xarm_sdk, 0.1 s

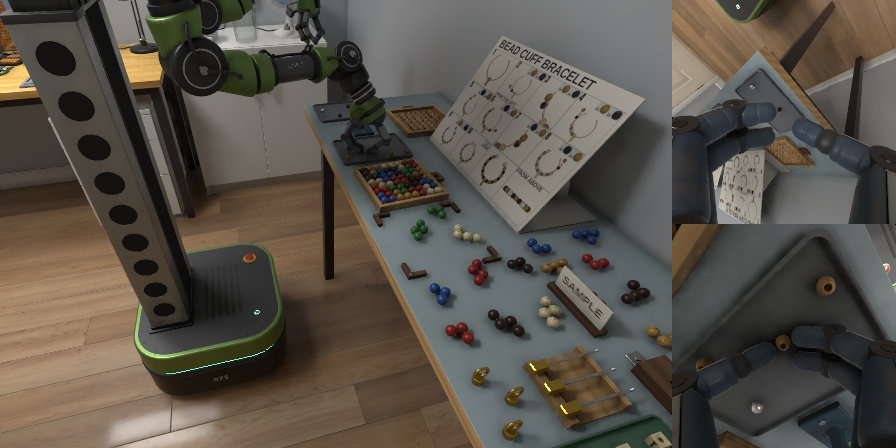R 504 -126 805, -2 1 -100, -82 57 2, 12, tips 0 -15 129, 12 15 131, -12 14 131. L 474 343 961, 0 -50 -87, 71 61 -35, 13, tips 0 15 130, 12 -15 131, -12 -14 131. Base. Camera 190 -990 1308, 20 75 -63, 97 -26 0
right.set_servo_cartesian([503.6, -126.1, 804.5, 179.0, 0.0, -125.1])
right.set_gripper_position(83)
right.move_thumb(0.0, -15.1, 128.9)
right.move_index(11.5, 14.6, 130.7)
right.move_middle(-11.5, 14.1, 130.5)
left.set_servo_cartesian([473.7, 342.8, 961.3, -157.8, 20.6, 139.0])
left.set_gripper_position(84)
left.move_thumb(0.0, 15.3, 129.6)
left.move_index(11.5, -14.6, 131.2)
left.move_middle(-11.5, -14.0, 130.6)
base.move(0.0, 0.0, 0.0)

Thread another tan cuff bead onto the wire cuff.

right.set_servo_cartesian([503.5, -126.2, 804.5, 179.0, 0.0, -125.1])
right.set_gripper_position(29)
right.move_thumb(0.0, -11.1, 129.9)
right.move_index(11.5, 9.6, 130.8)
right.move_middle(-11.5, 9.1, 130.5)
left.set_servo_cartesian([473.8, 342.8, 961.2, -157.8, 20.6, 139.0])
left.set_gripper_position(82)
left.move_thumb(0.0, 15.4, 129.6)
left.move_index(11.5, -14.9, 131.2)
left.move_middle(-11.5, -13.7, 130.9)
base.move(0.1, 0.0, 0.0)
